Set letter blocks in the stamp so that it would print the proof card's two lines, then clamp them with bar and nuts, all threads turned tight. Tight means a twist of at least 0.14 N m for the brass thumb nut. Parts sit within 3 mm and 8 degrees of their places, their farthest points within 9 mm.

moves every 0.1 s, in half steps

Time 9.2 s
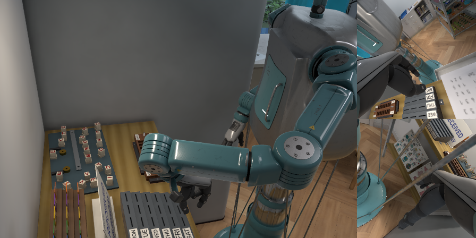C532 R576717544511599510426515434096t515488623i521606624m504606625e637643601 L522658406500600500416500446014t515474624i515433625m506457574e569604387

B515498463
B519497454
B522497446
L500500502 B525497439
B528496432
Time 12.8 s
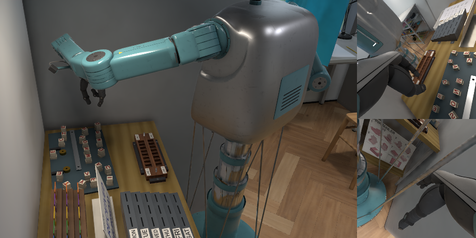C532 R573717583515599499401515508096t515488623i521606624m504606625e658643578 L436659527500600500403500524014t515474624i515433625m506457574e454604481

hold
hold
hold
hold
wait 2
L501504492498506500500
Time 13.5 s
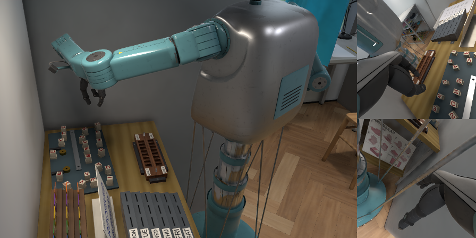C532 R573717583515599499401515508096t515488623i521606624m504606625e658643578 L436659527500600500403500524014t515474624i515433625m506457574e454604481

L501512478498514502500e500494490
L504526450493530503500e500482474
L506540420489548504500e502480460
L510550396487562506500e511488443
L511554384487570508500e516490434
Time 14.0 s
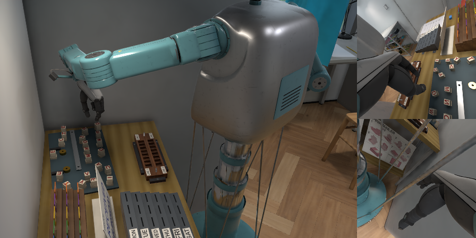C532 R573717583515599499401515508096t515488623i521606624m504606625e658643578 L438667511496600494416500555014t515474624i515433625m506457574e455601473

L512554382488572510500e524488423
L511552388490568511500
L509552412493554509500
L507552440495536507500
L503554470497518504500
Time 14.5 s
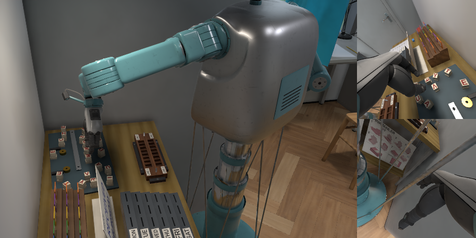C532 R573717583515599499401515508096t515488623i521606624m504606625e658643578 L440681485483598492456500590014t515474624i515433625m506457574e461599457

L500554490500506502500
L500554498
L500552500500500500500
L500550500
L500546500
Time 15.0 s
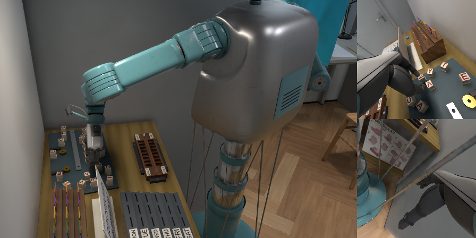C532 R573717583515599499401515508096t515488623i521606624m504606625e658643578 L440695484482598492459500591014t515474624i515433625m506457574e461606461

L500532500
L500518502
hold
hold
L500500500
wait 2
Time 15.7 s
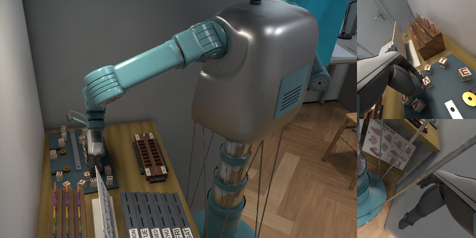C532 R573717583515599499401515508096t515488623i521606624m504606625e658643578 L440700484482598492459500591014t515474624i515433625m506457574e461608463

L492506497
L485514494
L487520494
L490524497
L494520499
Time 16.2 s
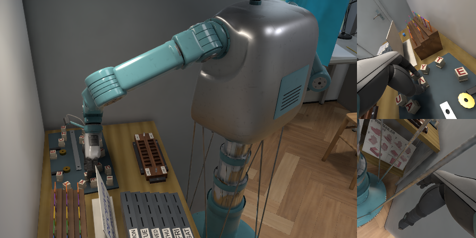C532 R573717583515599499401515508096t515488623i521606624m504606625e658643578 L437704483482598492459500591014t515474624i515433625m506457574e461610465

L498514500
L500508498
hold
hold
hold
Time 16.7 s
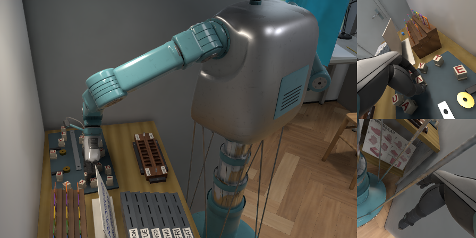C532 R573717583515599499401515508096t515488623i521606624m504606625e658643578 L437706483482598492459500591014t515474624i515433625m506457574e461612466

Lt500496500i500504500
L500502500
Li500504500
Lt500497500i500505500
Lt500497500
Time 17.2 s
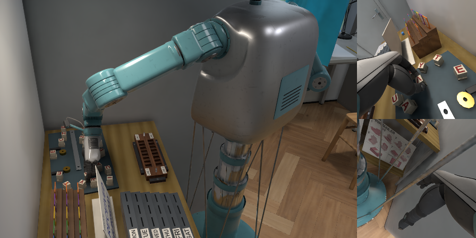C532 R573717583515599499401515508096t515488623i521606624m504606625e658643578 L437706483482598492459500591008t515470624i515437625m506457574e461612466

L500498502t500502500i500501500
L500492502t501496499i501505498
L500484500t501490497i502511496m500500497
L500466498t501484495i502514495
L500452500m500500497
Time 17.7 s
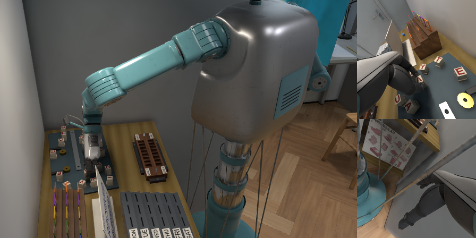C532 R573717583515599499401515508096t515488623i521606624m504606625e658643578 L437702483482598492459500591006t515469624i516439625m506457572e461610464

L502450502500498500500m500500497
L509458507500492500500m500500497
L529474521500474500500t502486496m500500497
L553490534500456500500m500500497
L577500550500436500500e495512521
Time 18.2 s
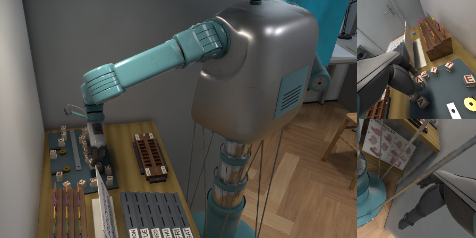C532 R573717583515599499401515508096t515488623i521606624m504606625e658643578 L443693487483598489444499583006t515469624i516439625m506456568e461606462

L592502558500424500500m500500497
L598500563500418500500
L600500564500416498500m500500497
L600500564500416498500
L598502563502418498500
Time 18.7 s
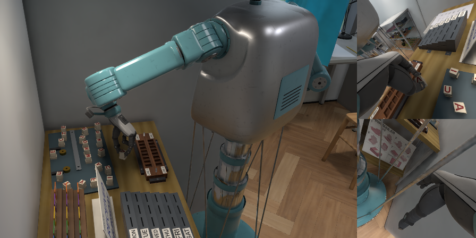C532 R573717583515599499401515508096t515488623i521606624m504606625e658643578 L469693503495598480403499524006t515469624i516439625m507456564e461610464

L590508558502424498500m500499499
L580514548502432498500
L554514532502452500500
L528512518500474500500
L511508508
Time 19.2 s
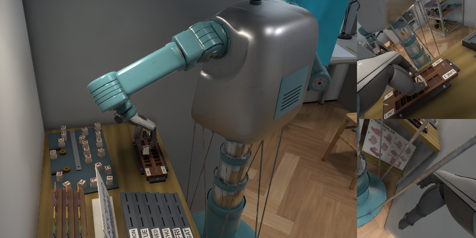C532 R573717583515599499401515508096t515488623i521606624m504606625e658643578 L486696514505598480404499474006t515469624i516439625m507455563e464612461

L504504503502498498500
hold
hold
L498510498502498502500
L498520498501496504500
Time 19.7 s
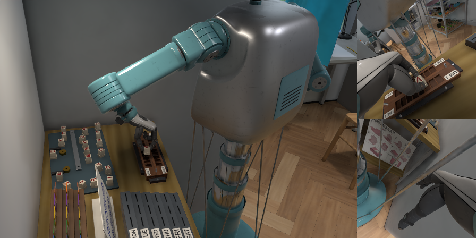C532 R573717583515599499401515508096t515488623i521606624m504606625e658643578 L487697514505598482404500472006t515469624i516439625m507455563e464612460

L500526498
L500524500
L500522500
L500518500e499506510
L500514500
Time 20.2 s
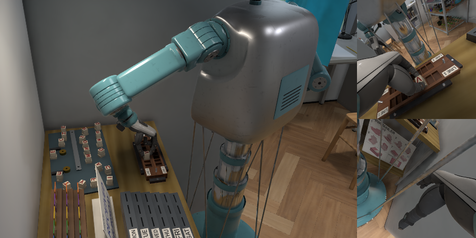C532 R573717583515599499401515508096t515488623i521606624m504606625e658643578 L487703514504598482404499471006t515469624i516439625m507455563e464615462

L498510500
L500506500
hold
hold
Lt501489497i502510497
L500502500t500496499i500503499
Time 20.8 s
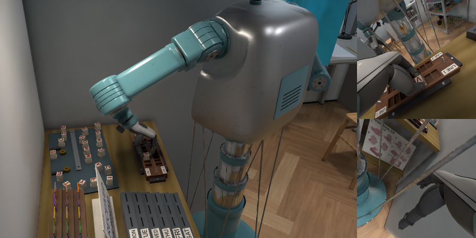C532 R573717583515599499401515508096t515488623i521606624m504606625e658643578 L487705514504598482404499471006t515469624i516439625m507455563e464615463

Lt500501500i500499500
Lt500501500i500499500
L500500500t500502500i500499500
L500498500t500502500i500498500
L500492500t500502500
L500484500t500502500
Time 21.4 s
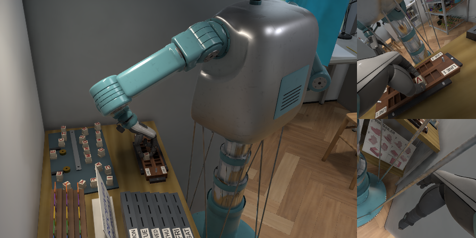C532 R573717583515599499401515508096t515488623i521606624m504606625e658643578 L487704514504598482404499471011t515472624i515436625m507455563e464615462

L498472500i500498500m500502503
L493466503500496500500i500497500m500501507
L476474513502482500500t500501500m500502508
L456486522504464501500m500500504
L430496536506442503500m500500502
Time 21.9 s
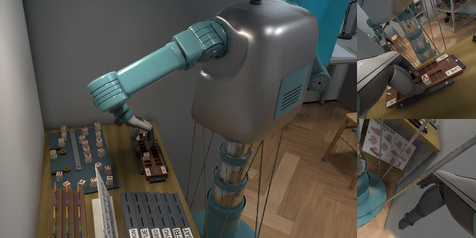C532 R573717583515599499401515508096t515488623i521606624m504606625e658643578 L482698516506599484409499459013t515473624i515433625m507458570e464611460

L408500545506424503500t500501501m500500502
L397500549505416505500
L397500551505416507500m500500502
L397500551505416509500m500499502e498498502
L397500551505416509500e495496507
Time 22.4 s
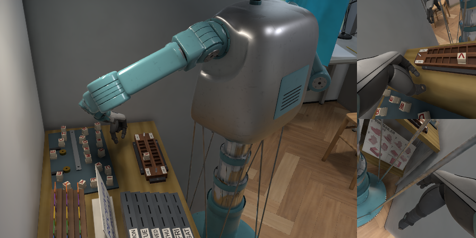C532 R573717583515599499401515508096t515488623i521606624m504606625e658643578 L456698529510599494461498408014t515474625i515432625m507457572e464610458

L401500552505418509500e492498515
L405502550503420509500m499500501
L414502546501426508500
L422500545499434508500e489510531
L424500545499438508500e499530532
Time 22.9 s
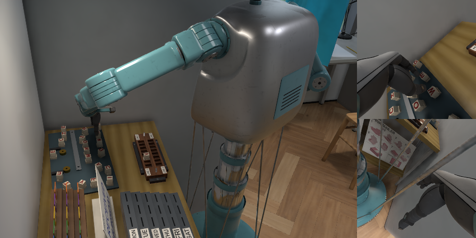C532 R573717583515599499401515508096t515488623i521606624m504606625e658643578 L432698542505600500529499404014t515474625i516432625m506457574e461611465

L422504545499434508500e508550540
L423510539499436508500
L445514528499454506500
L471512518499476504500
L489506506497490504500
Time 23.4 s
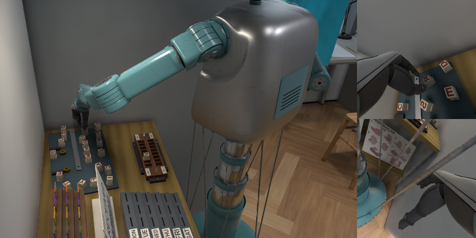C532 R573717583515599499401515508096t515488623i521606624m504606625e658643578 L416700551501600501568500427014t515474625i516432625m506457574e463621475

L498502502
hold
L502502500500500500500
L504502503
L509506507500504500500
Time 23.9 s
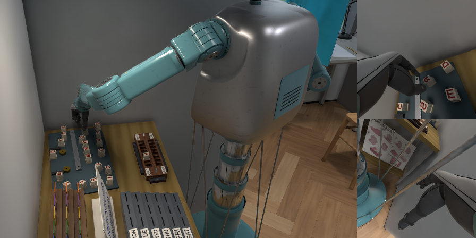C532 R573717583515599499401515508096t515488623i521606624m504606625e658643578 L416701551500600500569500428014t515474625i516432625m506457574e463622475

L513512510500508500500
L513520510
L509524507500504500500
L506520503
L502514500
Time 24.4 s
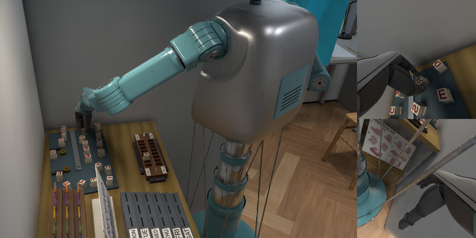C532 R573717583515599499401515508096t515488623i521606624m504606625e658643578 L418705553500600500566500425014t515474625i516432625m506457574e464624477

hold
hold
hold
L498500500t500495500i499502501
L498502500t501494500i500503501
Li500504500
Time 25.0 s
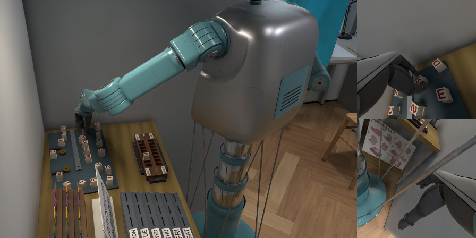C532 R573717583515599499401515508096t515488623i521606624m504606625e658643578 L418706553500600500566500425011t515471625i515433626m506457574e464624478

Lt500495500i500507500
Lt500497499i500506499
L500498500t500492497i501510497m500499498
L500492500t501486495i502513495m501500497
L500484500t501484495i502514495
